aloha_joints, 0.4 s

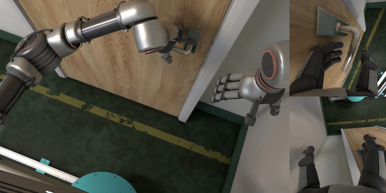R joints -24 134 32 98 -51 85 118, 477 -326 1196, 0 0 -100, 0 100 0, 126, tips 0 -75 145, 23 74 147, 0 74 147, -23 74 147. L joints 74 2 -57 77 -139 91 -117, 667 -87 1033, 54 -17 -83, -84 -12 -52, 54, tips 0 76 145, 23 4 138, 0 4 138, -23 4 138. Torso joints 684. Camera 186 -166 1913, 28 10 -95, 36 -93 0
[1.297, 0.040, -1.001, 1.350, -2.429, 1.588, -2.046, 0.43, 0.000, 0.076, 0.145, 0.023, 0.004, 0.138, 0.000, 0.004, 0.138, -0.023, 0.004, 0.138, -0.418, 2.337, 0.561, 1.716, -0.889, 1.485, 2.062, 1.00, 0.000, -0.075, 0.145, 0.023, 0.074, 0.147, 0.000, 0.074, 0.147, -0.023, 0.074, 0.147, 0.684]

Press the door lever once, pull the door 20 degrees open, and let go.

[1.197, 0.046, -1.024, 1.309, -2.446, 1.507, -2.078, 0.43, 0.000, 0.076, 0.145, 0.023, 0.004, 0.138, 0.000, 0.004, 0.138, -0.023, 0.004, 0.138, -0.418, 2.336, 0.561, 1.717, -0.889, 1.485, 2.062, 1.00, 0.000, -0.075, 0.145, 0.023, 0.074, 0.147, 0.000, 0.074, 0.147, -0.023, 0.074, 0.147, 0.684]
